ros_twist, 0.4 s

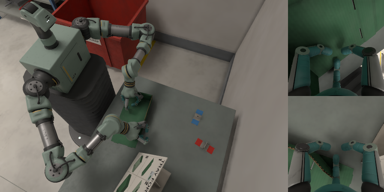R 554 -176 885, 60 23 -77, -4 -95 -32, 29, tips 0 -23 133, 20 12 132, -19 11 132. L 395 -31 855, 5 -44 -89, 9 -89 45, 27, tips 0 23 133, 18 -8 129, -19 -8 129. Base. Camera 685 -467 1867, -20 46 -87, 94 33 -4

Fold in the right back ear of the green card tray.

right_twist: {linear: {x: -0.113, y: 0.104, z: 0.051}, angular: {x: 0.00, y: -0.02, z: 0.63}}
right_gripper: {position: 0.030}
right_thumb: {thumb_x: 0.000, thumb_y: 0.000, thumb_z: 0.000}
right_index: {index_x: 0.000, index_y: 0.000, index_z: 0.000}
right_middle: {middle_x: -0.001, middle_y: 0.001, middle_z: 0.002}
left_twist: {linear: {x: 0.000, y: -0.002, z: 0.000}, angular: {x: 0.00, y: 0.00, z: 0.00}}
left_gripper: {position: 0.034}
left_thumb: {thumb_x: 0.000, thumb_y: 0.000, thumb_z: 0.000}
left_index: {index_x: 0.002, index_y: -0.009, index_z: 0.007}
left_middle: {middle_x: 0.000, middle_y: -0.009, middle_z: 0.007}
cmd_vel: {linear: {x: 0.000, y: 0.000}, angular: {z: 0.000}}
